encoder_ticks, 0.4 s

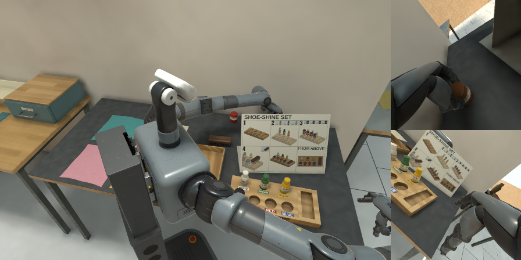R joints 67 83 -90 61 -19 63 87, 614 -415 175, 9 15 -98, 51 84 17, 96, tips 17 -13 122, 29 106 123, 6 107 125, -18 107 121. L joints 60 35 -45 45 70 -51 -11, 782 260 60, 0 0 -100, -91 40 0, 38, tips 16 -19 124, 26 -74 125, 6 -73 125, -13 -40 60. Torso joints 636. Base. Camera -118 -545 994, 33 68 -66, 89 -46 -3
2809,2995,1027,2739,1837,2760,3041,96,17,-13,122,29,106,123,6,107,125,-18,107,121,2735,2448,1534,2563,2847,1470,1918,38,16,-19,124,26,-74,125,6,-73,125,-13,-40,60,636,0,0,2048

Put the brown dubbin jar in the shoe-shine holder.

2810,2995,1027,2740,1836,2760,3041,96,17,-13,122,29,106,124,6,107,125,-18,107,121,2725,2533,1522,2698,2850,1430,1996,23,18,-35,121,25,-65,123,6,-65,122,-13,-41,57,635,0,0,2048
